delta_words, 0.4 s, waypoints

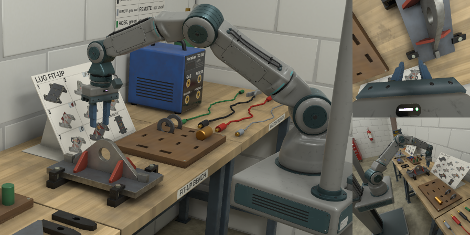R -205 555 1760, 0 100 0, -70 0 -72, 39. Base. Camera 1524, 2 29 96, 100 -6 0

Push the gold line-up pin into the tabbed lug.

R right 126 down 1 away 109 cw 26 open 8 B500500500
